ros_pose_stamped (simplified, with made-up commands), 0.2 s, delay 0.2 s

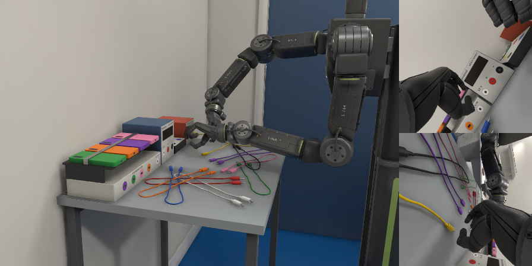R 538 16 872, 39 42 -82, -70 71 3, 6, tips 14 26 90, 15 53 92, 5 36 62, -8 34 56, -18 33 50. L 570 171 907, 74 20 -64, -67 22 -71, 7, tips 15 -26 91, 15 -53 92, 5 -36 62, -9 -34 56, -18 -33 50. Base. Camera 175 1391 1255, 27 -93 -24, -96 -28 1
right_pose: {position: {x: 0.5381, y: 0.0162, z: 0.8723}, orientation: {x: -0.359, y: 0.884, z: 0.126, w: 0.272}}
right_gripper: {position: 0.0058}
right_thumb: {thumb_x: 0.0142, thumb_y: 0.0262, thumb_z: 0.0905}
right_index: {index_x: 0.0147, index_y: 0.0531, index_z: 0.0917}
right_middle: {middle_x: 0.0049, middle_y: 0.0360, middle_z: 0.0617}
right_ring: {ring_x: -0.0085, ring_y: 0.0338, ring_z: 0.0556}
right_little: {little_x: -0.0182, little_y: 0.0328, little_z: 0.0500}
left_pose: {position: {x: 0.5701, y: 0.1710, z: 0.9070}, orientation: {x: -0.594, y: 0.683, z: -0.185, w: 0.381}}
left_gripper: {position: 0.0066}
left_thumb: {thumb_x: 0.0148, thumb_y: -0.0255, thumb_z: 0.0909}
left_index: {index_x: 0.0146, index_y: -0.0532, index_z: 0.0921}
left_middle: {middle_x: 0.0054, middle_y: -0.0364, middle_z: 0.0624}
left_ring: {ring_x: -0.0086, ring_y: -0.0340, ring_z: 0.0556}
left_little: {little_x: -0.0182, little_y: -0.0326, little_z: 0.0501}
base: {forward: 0.0000, left: 0.0000, turn_left: 0.000}

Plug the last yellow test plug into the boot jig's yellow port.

right_pose: {position: {x: 0.5361, y: 0.0184, z: 0.8567}, orientation: {x: -0.477, y: 0.816, z: 0.181, w: 0.272}}
right_gripper: {position: 0.0061}
right_thumb: {thumb_x: 0.0142, thumb_y: 0.0257, thumb_z: 0.0896}
right_index: {index_x: 0.0144, index_y: 0.0530, index_z: 0.0915}
right_middle: {middle_x: 0.0048, middle_y: 0.0364, middle_z: 0.0614}
right_little: {little_x: -0.0180, little_y: 0.0328, little_z: 0.0501}
left_pose: {position: {x: 0.5701, y: 0.1712, z: 0.9068}, orientation: {x: -0.595, y: 0.683, z: -0.186, w: 0.381}}
left_gripper: {position: 0.0068}
left_thumb: {thumb_x: 0.0148, thumb_y: -0.0247, thumb_z: 0.0904}
left_index: {index_x: 0.0148, index_y: -0.0536, index_z: 0.0912}
left_middle: {middle_x: 0.0053, middle_y: -0.0366, middle_z: 0.0618}
left_ring: {ring_x: -0.0087, ring_y: -0.0341, ring_z: 0.0555}
left_little: {little_x: -0.0178, little_y: -0.0331, little_z: 0.0498}
base: {forward: 0.0001, left: 0.0000, turn_left: 0.000}
